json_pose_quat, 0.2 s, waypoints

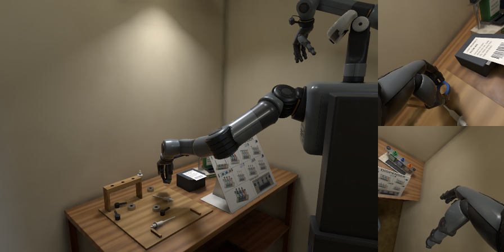R 387 117 691, -7 -39 -92, 89 39 -23, 96, tips 17 -13 122, 29 106 123, 6 107 125, -18 107 121. L 163 730 101, -1 -1 -100, -76 -65 2, 35, tips 17 -22 123, 26 -74 125, 6 -74 124, -14 -43 56. Base. Camera -967 267 653, 93 29 -23, 29 -96 -1
{"right": {"position": [0.387, 0.117, 0.691], "rotation": [0.078, 0.519, 0.830, -0.188], "gripper": 0.096, "thumb": [0.017, -0.013, 0.122], "index": [0.029, 0.106, 0.123], "middle": [0.006, 0.107, 0.125], "ring": [-0.018, 0.107, 0.121]}, "left": {"position": [0.163, 0.730, 0.101], "rotation": [0.007, 0.909, -0.416, -0.004], "gripper": 0.035, "thumb": [0.017, -0.022, 0.123], "index": [0.026, -0.074, 0.125], "middle": [0.006, -0.074, 0.124], "ring": [-0.014, -0.043, 0.056]}, "base": [0.000, 0.000, 0.000]}

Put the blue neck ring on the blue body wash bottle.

{"right": {"index": [0.029, 0.106, 0.124]}, "left": {"position": [0.208, 0.710, 0.119], "rotation": [0.007, 0.908, -0.420, -0.004], "gripper": 0.020, "thumb": [0.018, -0.033, 0.121], "index": [0.026, -0.069, 0.123], "middle": [0.006, -0.068, 0.123], "ring": [-0.013, -0.042, 0.057]}}
